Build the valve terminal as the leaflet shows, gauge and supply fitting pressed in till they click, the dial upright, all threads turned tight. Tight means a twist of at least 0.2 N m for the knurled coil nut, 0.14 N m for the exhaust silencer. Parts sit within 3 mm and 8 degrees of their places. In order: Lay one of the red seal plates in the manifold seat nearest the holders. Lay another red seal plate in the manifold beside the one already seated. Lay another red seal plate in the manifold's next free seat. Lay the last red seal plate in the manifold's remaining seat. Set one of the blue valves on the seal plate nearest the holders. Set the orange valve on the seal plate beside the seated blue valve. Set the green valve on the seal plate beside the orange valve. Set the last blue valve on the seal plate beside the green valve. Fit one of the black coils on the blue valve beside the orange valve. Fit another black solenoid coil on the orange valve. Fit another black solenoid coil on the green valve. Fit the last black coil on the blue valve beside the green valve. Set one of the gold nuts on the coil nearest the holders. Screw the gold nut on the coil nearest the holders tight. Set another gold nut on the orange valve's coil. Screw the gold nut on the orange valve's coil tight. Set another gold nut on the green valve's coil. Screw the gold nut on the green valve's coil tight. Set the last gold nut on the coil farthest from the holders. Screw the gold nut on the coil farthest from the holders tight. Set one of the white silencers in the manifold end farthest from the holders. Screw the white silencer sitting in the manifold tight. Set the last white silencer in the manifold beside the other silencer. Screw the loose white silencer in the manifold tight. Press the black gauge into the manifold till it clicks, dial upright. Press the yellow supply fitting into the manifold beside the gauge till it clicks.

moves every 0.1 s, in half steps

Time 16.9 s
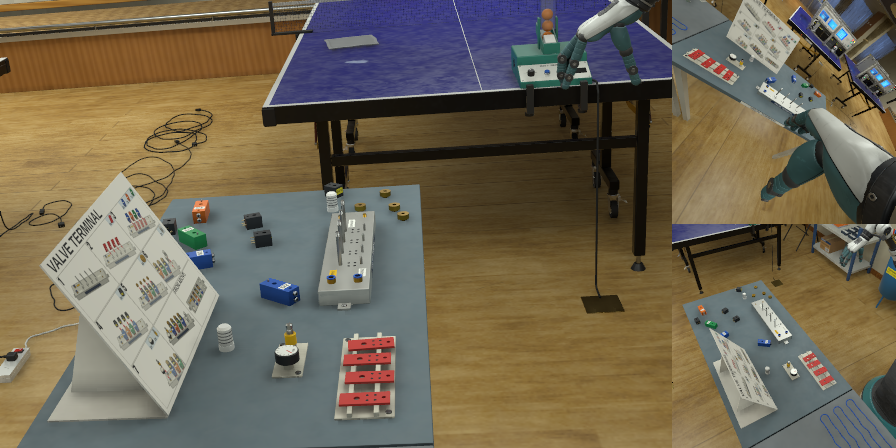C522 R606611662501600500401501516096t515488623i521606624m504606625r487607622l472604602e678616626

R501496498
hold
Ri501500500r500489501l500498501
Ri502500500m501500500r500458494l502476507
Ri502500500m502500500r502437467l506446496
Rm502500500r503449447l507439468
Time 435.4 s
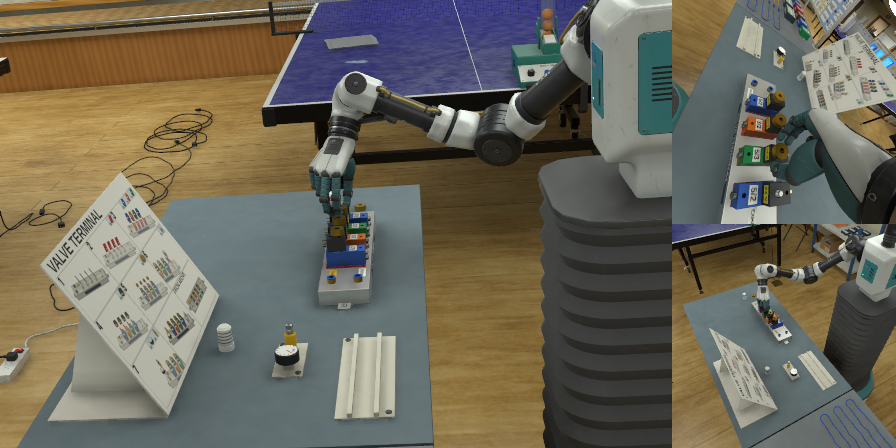C522 R488678711500600500455500411034t515522625i524571625m506572626r490540566l479539559e569646710

hold
hold
Rt500513500i500489500m500488500
hold
Rt500512500i500489500m500489500
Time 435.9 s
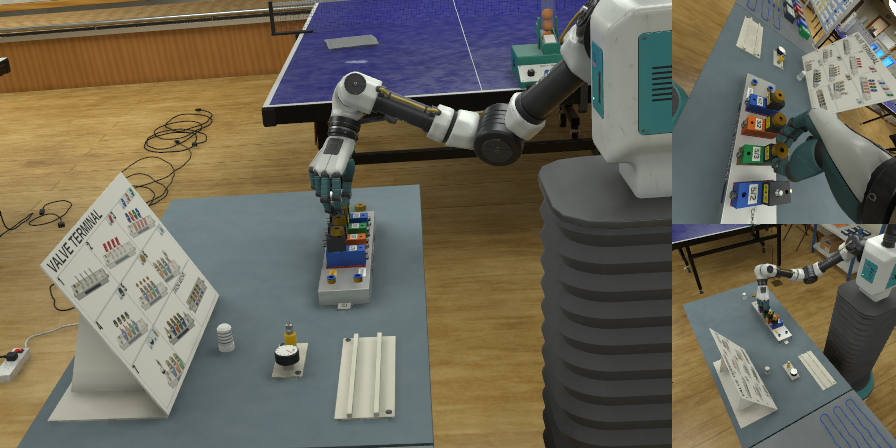C522 R488678712500600500455500411020t515530625i524565626m506564626r490540566l479539559e569646710

Rt501508497i499497498m500497497r500500499
Rt503522491i498491496m500492494r500500497l500500498
Rt505534483i497485493m499486491
R503498497500522500500i498483494r500500497l501500497
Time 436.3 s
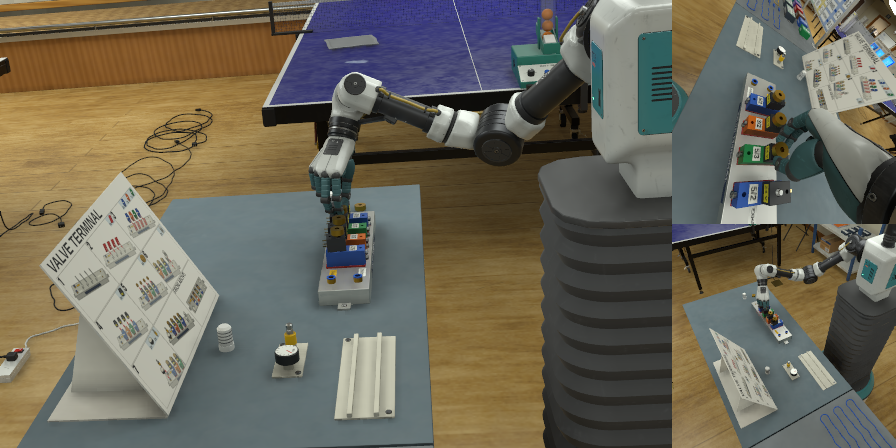C522 R488678712500600500455500411017t514532624i524565625m506564625r490540564l479539558e569646710

R503500495500564500500t505533485i497481493m499483493r500500497
R503500495500594500500r500500497l501501497
R501500496498602501500r500500497
R499500496498604501500
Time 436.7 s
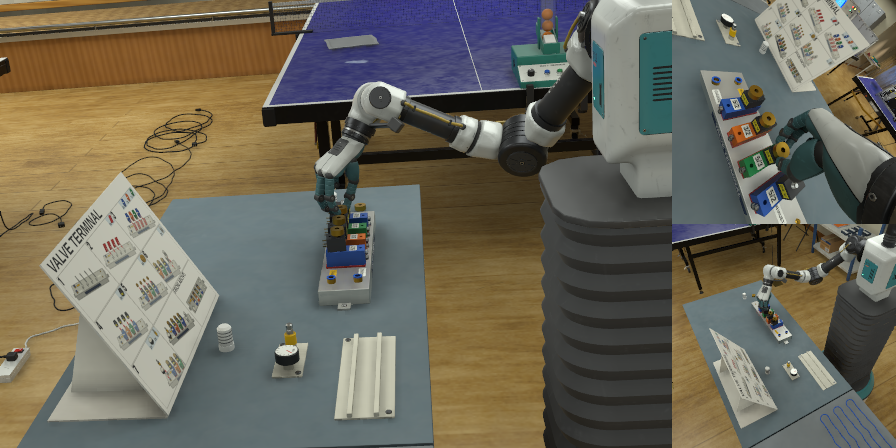C522 R489679711500600500413500451016t509532623i524563625m505564625r490540561l479540555e582654709

R499498498500604500500t512533485i497484494m501482492r500500497l500500498
R500498500500582500500
R499498498501542502500t517532485i497484494r500501497l500500498
hold
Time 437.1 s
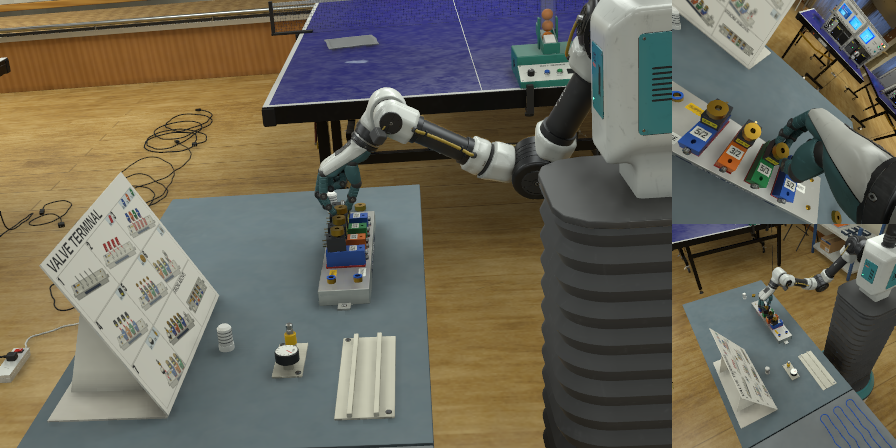C522 R488679711500600499400500503014t504534622i524562624m507563625r490540558l479540553e585661698

Rt520533485l500501499
Rt521533485i496484494r499501499
R501498498501518498500
R501498498499548498500t522533484r499501499l500501499
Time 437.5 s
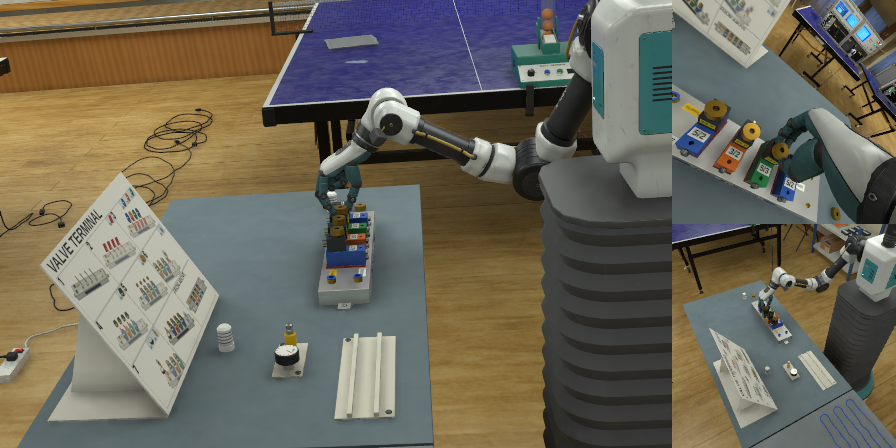C522 R488679711499600500400499505014t506534623i525562625m507563625r490541557l479541551e584662696

R501498496500552500500
R501498496500530500500t522534484i496482493r500501499
hold
R500498500
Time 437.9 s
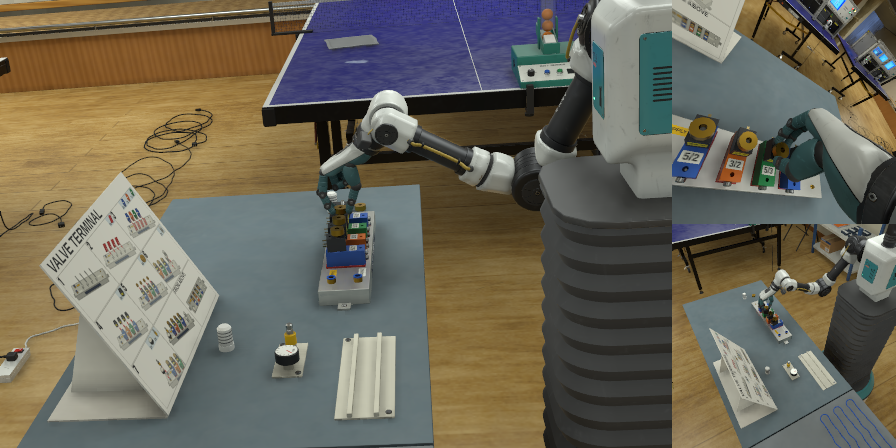C522 R488679711499600500405499531016t514532624i525562625m507564625r490542556l478542551e582664690

hold
R499498498502514499500
R499498498502532499500
R499498498500534500500
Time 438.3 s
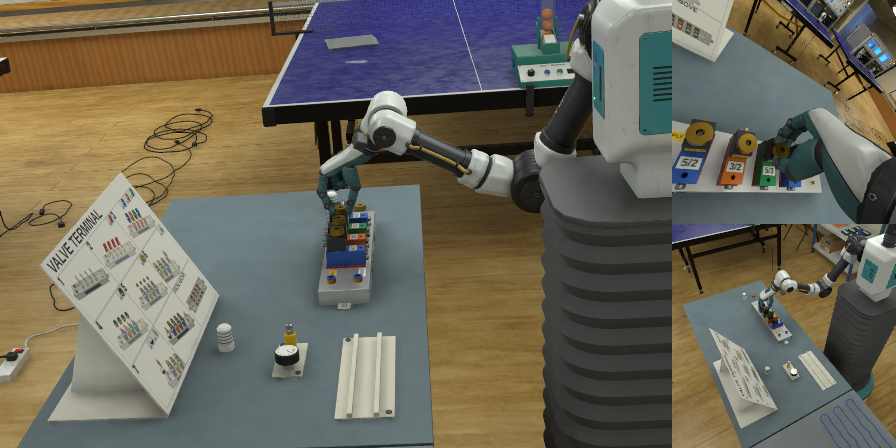C522 R488679711500600500409500541016t515531624i526561625m507564625r490543556l478542551e581664686

R500498500500520500500
hold
Rm498481491r500501500
hold
Rt509519494i497492497m499490496
Rt500499500i500499500m501500500r500499500
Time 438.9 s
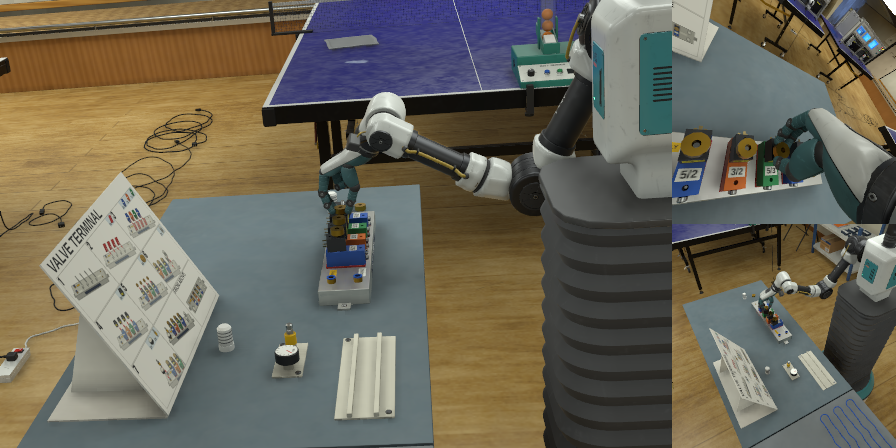C522 R488679711500600500412500547016t514531624i526561625m507564625r490543556l478542551e580664684

Rt500498500i500502500m501502500
Rt501497500i500504500m500504500
Rt502492500i500509500m500509500r500499502l500499501
Rt502492500i499510500m499506500r500497503l500499503
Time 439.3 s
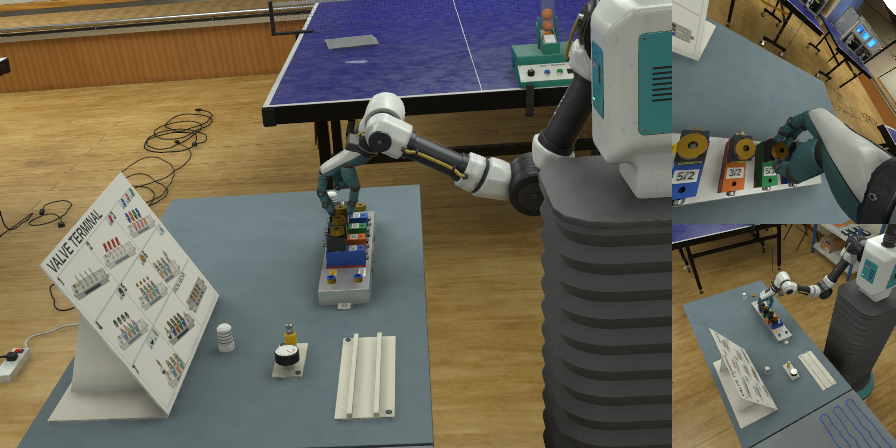C522 R488679711500600500412500548026t514526624i526566625m507569625r490542556l478541551e580664684

R501496496t501494500i498506500r500499506l501498506
Rt501499500i498501500r500499504l500500504
R501490498t500501500r500500503l500500502
R501478498m500499500r500500502l500500502
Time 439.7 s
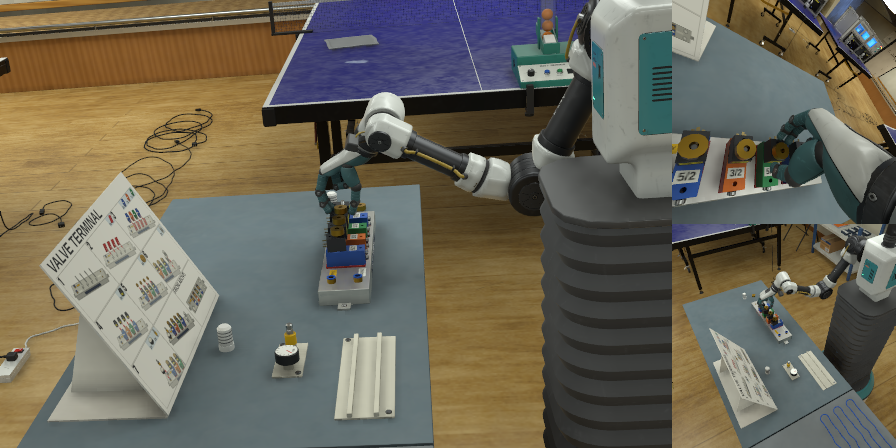C522 R488678711500600500413500549035t515521624i524571625m507572625r490540562l478540556e580664684

R504464515500504500500t500501500r500500502
R509456547500512500500r500500502
R512464582500522500500r500500502l500500502
R514480606500528500500r500500502
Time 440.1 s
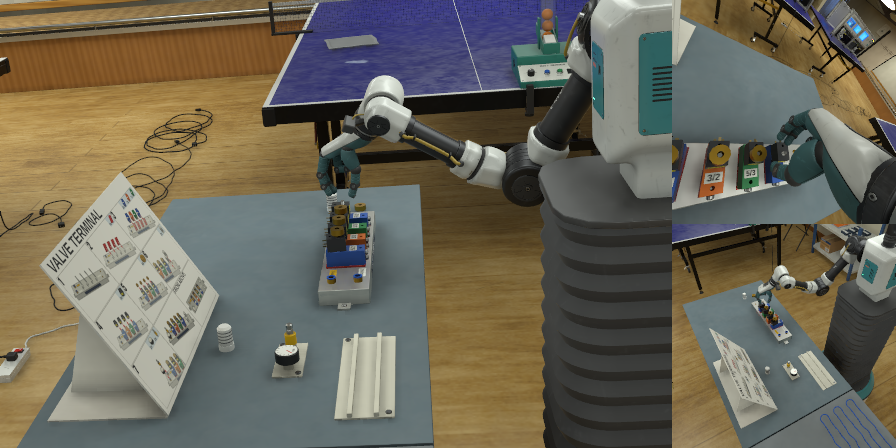C522 R489671721500600500417500556034t515522624i524571625m507571625r490540564l478540558e579661693

R517494618500532500500r500500502
R518496621500532500500l501500501
R518496620500532500500l501499501
R516496620501532502500
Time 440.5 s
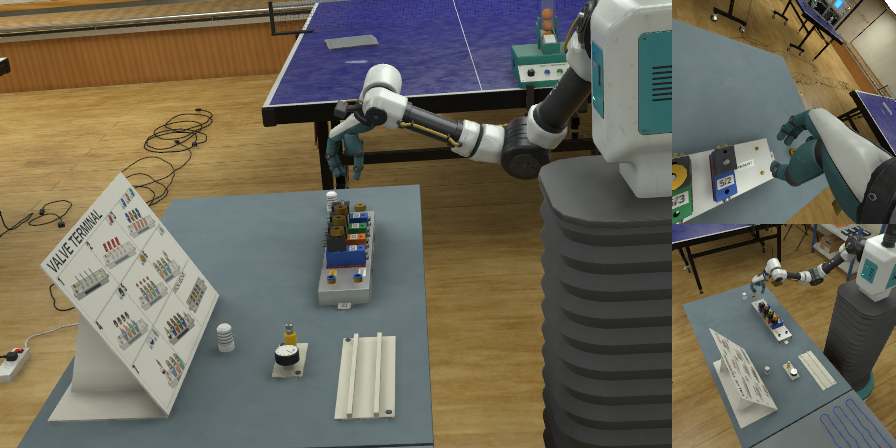C522 R493671747500600500433500574034t515522624i524571625m507571625r490540566l479539559e582653711

R517504616501532502500
R515516608502530499500
R511536588502524499500
R508560562502516499500
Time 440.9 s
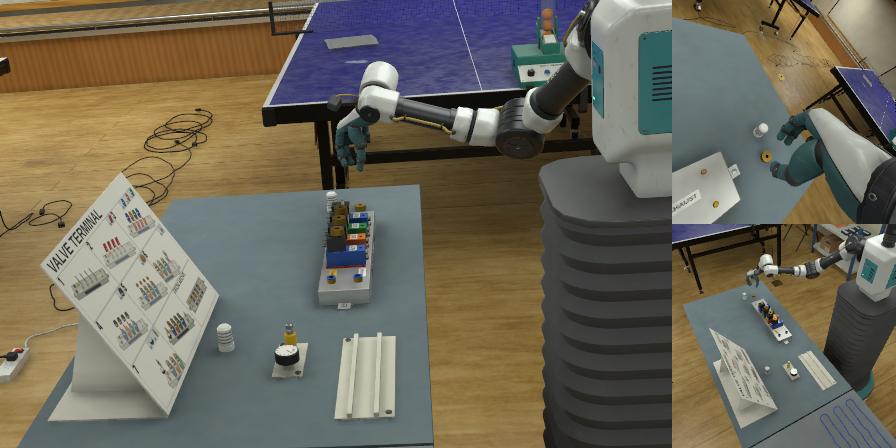C522 R496674769500600500449500586034t515522624i524571625m507571625r490540566l479539560e581646719

R507572535502510499500
R504570514
R502554501
R501534496
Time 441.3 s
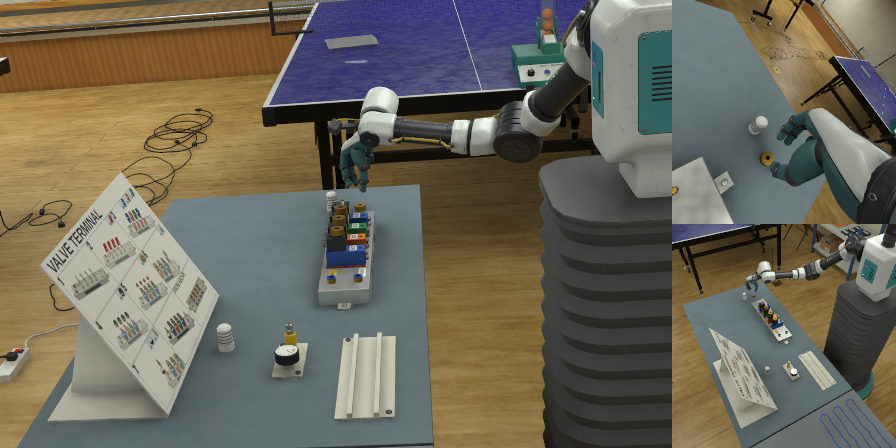C522 R497690776500600500454500589034t515522624i524571625m507571625r490540566l479539560e580648716

R501516496501500502500
R501504498
hold
hold
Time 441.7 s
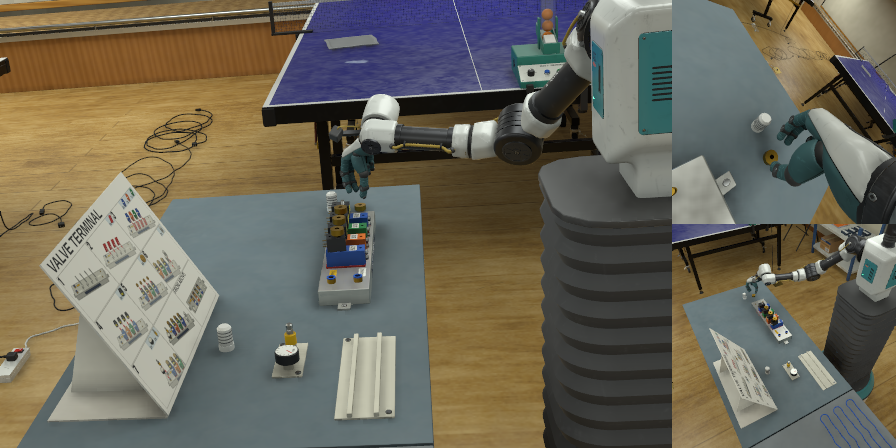C522 R497693776500600500454500589034t515522624i524571625m507571625r490540566l479539560e580649715

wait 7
R503494495
hold
hold
R502496499
R502498499t500498500i499503500m500503500
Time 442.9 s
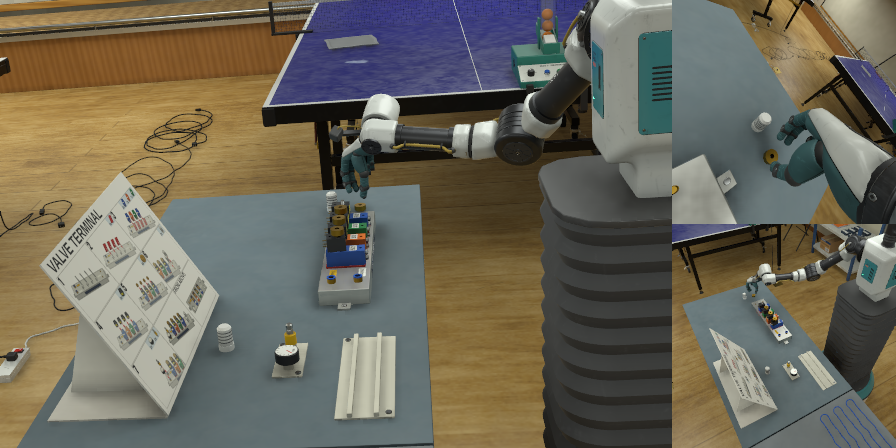C522 R497693776500600500454500589034t515522624i524571625m507571625r490540566l479539560e580649715

R503502497
R503508497
R505518497
R505526497
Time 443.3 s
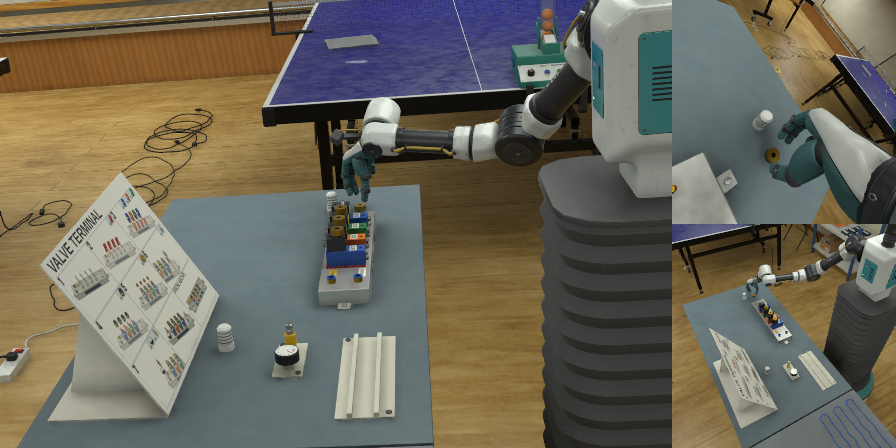C522 R497695776500600500454500589039t515520624i523574625m507574625r490540566l479539560e580649715

R503528497
R503522497
R501514498
R502508499
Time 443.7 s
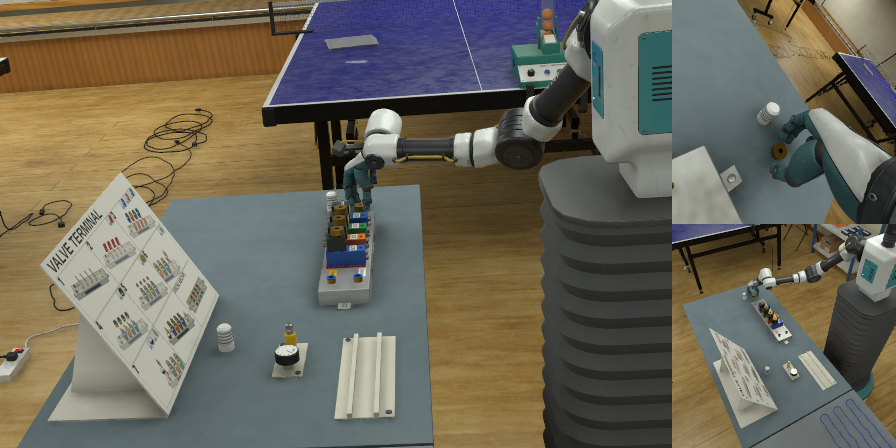C522 R498701776500600500454500589039t515520624i523574625m507574625r490540566l479539560e580650713

R501500498
R503498497
hold
hold
Rt500506500i500495500m500494500
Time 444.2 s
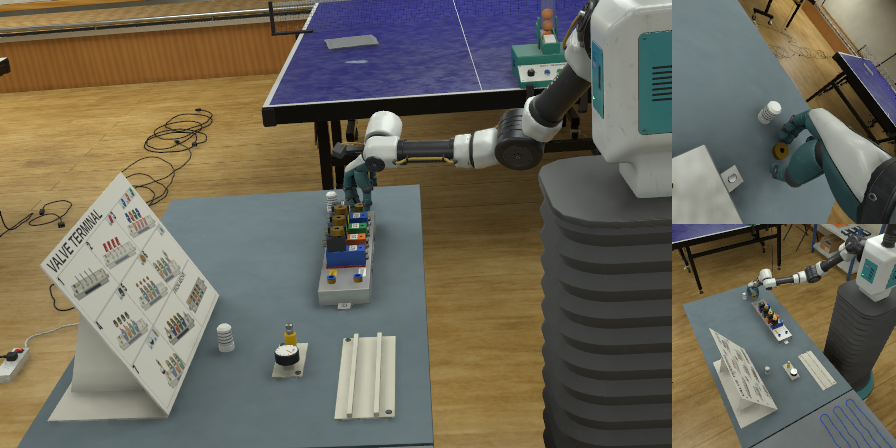C522 R498702776500600500454500589039t515520624i523574625m507574625r490540566l479539560e580650713

Rt500512500i500489500m500488500
Rt500512500i500489500m500488500
Rt500511500i500489500m500488500
Rt500500499i501500500m500499499
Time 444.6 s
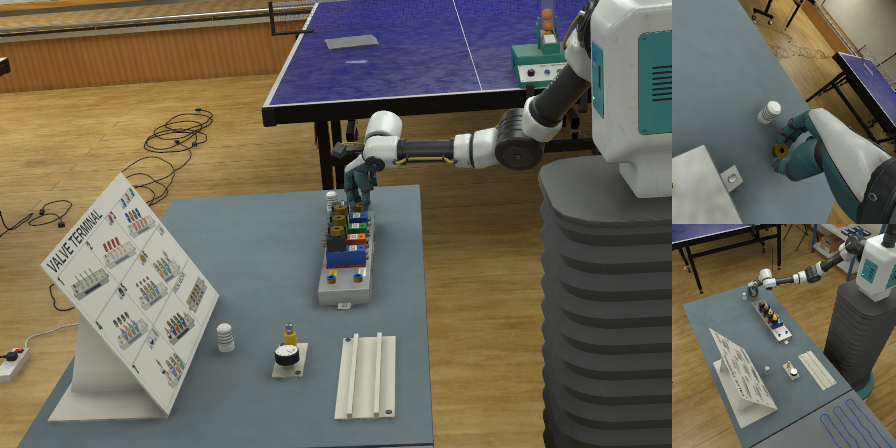C522 R498702776500600500454500589020t515529625i524564626m507563626r490540566l479539560e580650713

Rt501508497i499498499m499497498r500500499l500500499
Rt502518494i499495498m499494496r500500497l500500497
Rt502522493i498491497m499491496l501500497
R501492498t502519494r500500497
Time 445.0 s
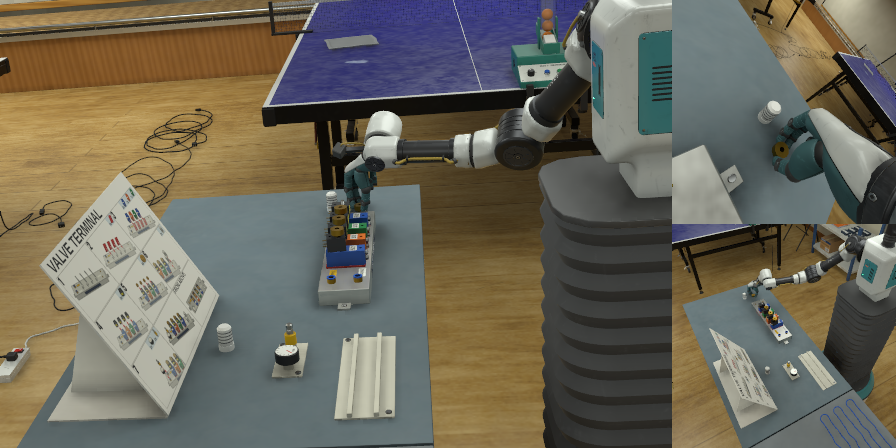C522 R498702776500600500454500589018t515531624i524565625m506563625r490540564l479539557e580650713

R501482498t502520493i498489496m500490496r500500497l501501497
R501466498
R501438498r500500497l500500498
R501414498499498498500i499489497r500500497l500500498
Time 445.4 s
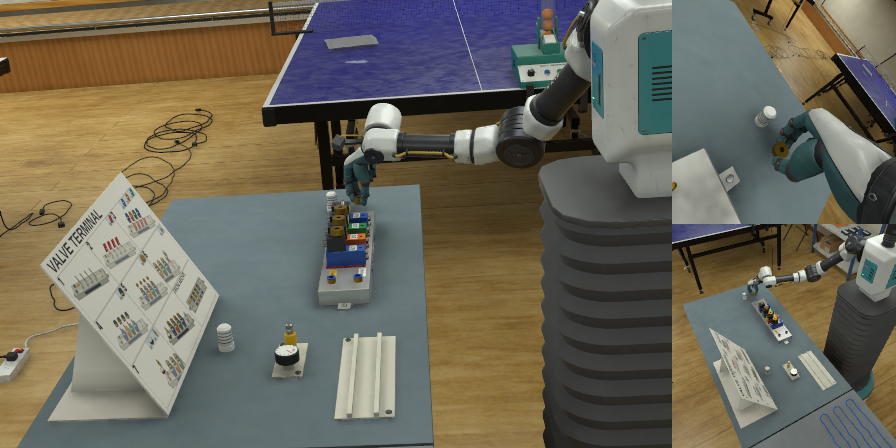C522 R498695775500600500454500589017t515531624i523565625m506563625r490540561l479540555e581650715

R499400488499486498500
R498400476500470500500
R497416459500450500500r500501498l500501498
R494438446500434500500
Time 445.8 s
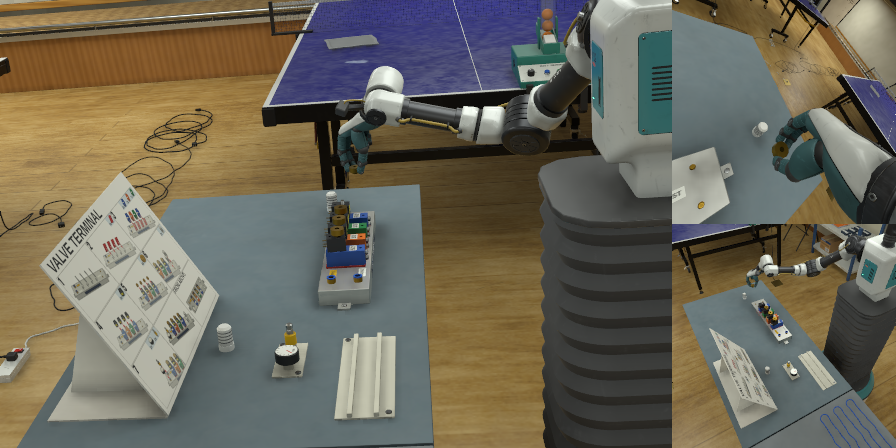C522 R497678772500600500441500581017t515531624i524565625m506563625r491540558l479540553e586645722

R492458440500426500500
R492474438500422500500r499501499l500501499
R492486440498422501500
R492492440498422501500
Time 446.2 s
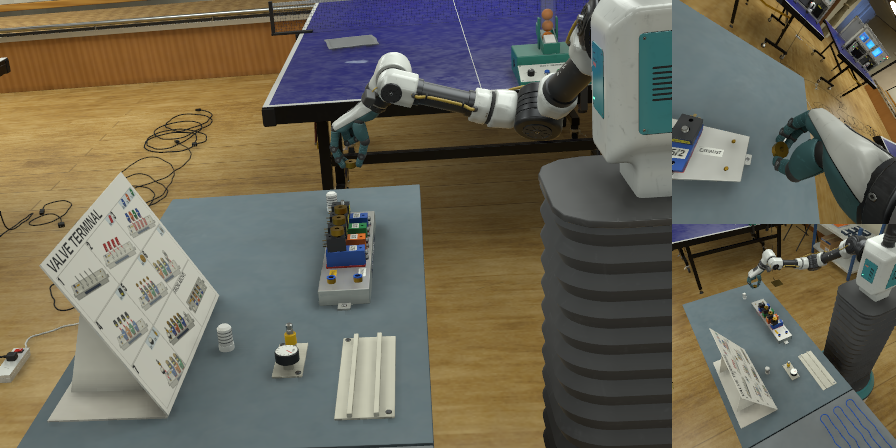C522 R495670758501600500405501531017t515531624i524565625m506563625r490541556l478541551e592641729

R490496441500424500500r500502499
R490496439500424500500
R490498439498422501500
R490496439498424501500
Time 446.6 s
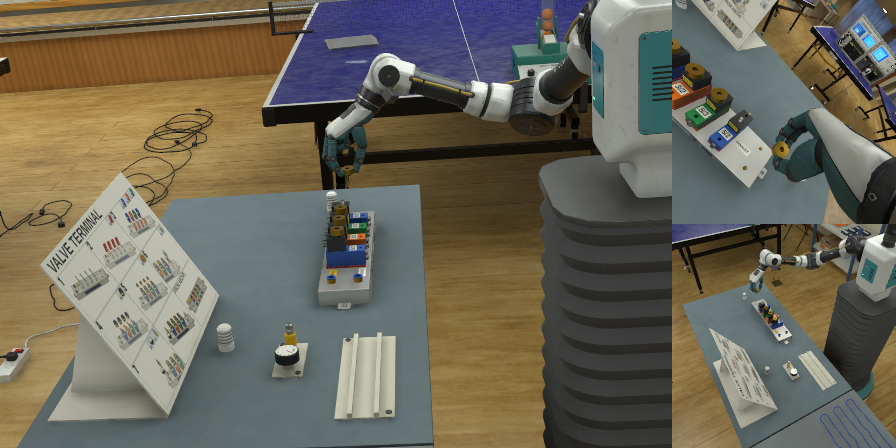C522 R492670746501600501403501475017t515531624i524565625m506563625r490543556l478541551e589639729

R492496438498424501500
R492496440500424500500
R492496440500424500500
R493498442500428500500
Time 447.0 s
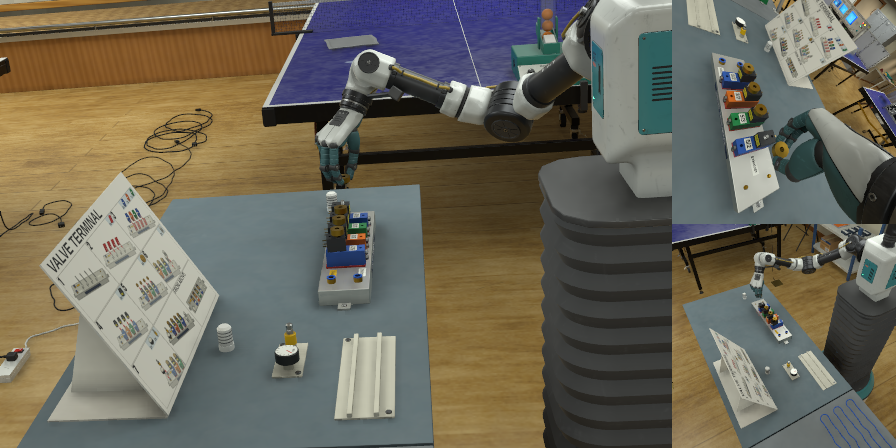C522 R490670733501600500432501426017t515531624i524565625m506563625r490543556l478541551e575639723

R493508452500440500500
R496516468500458500500
R501516481500478500500
R502510493
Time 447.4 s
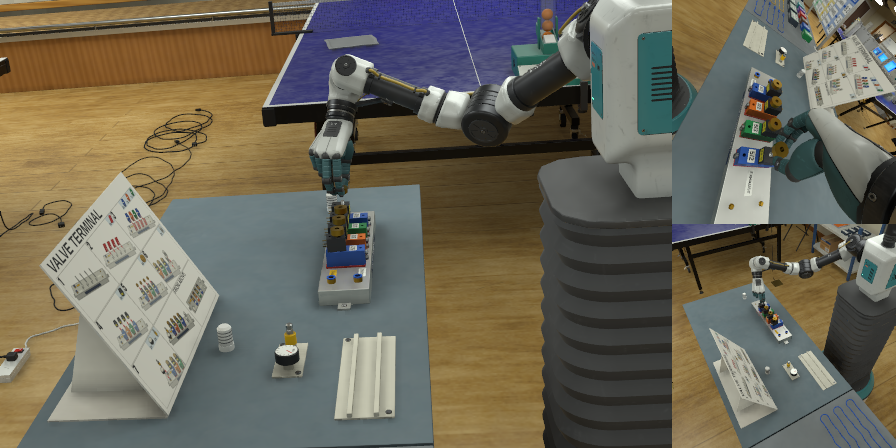C522 R489673726501600500460500408017t515531624i524565625m506563625r490543556l478541551e565638716

hold
R502498499
hold
hold
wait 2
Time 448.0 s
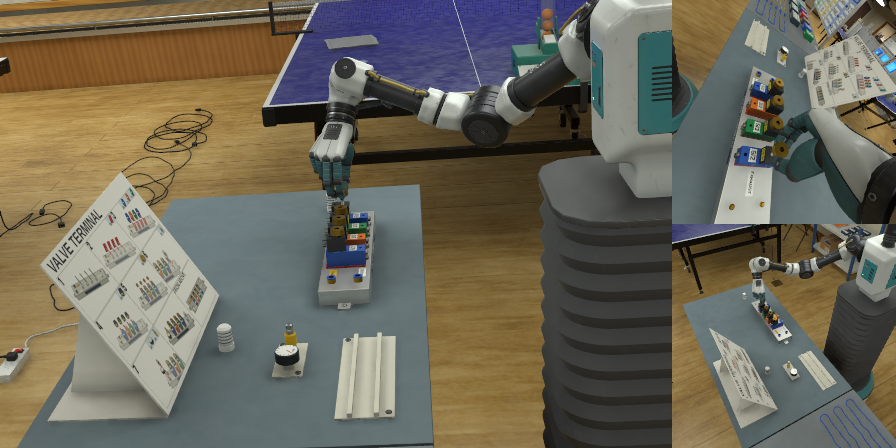C522 R489674726501600500460500408017t515531624i524565625m506563625r490543556l478541551e565638715

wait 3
Ri498488496
hold
hold
R502498499
R501500502
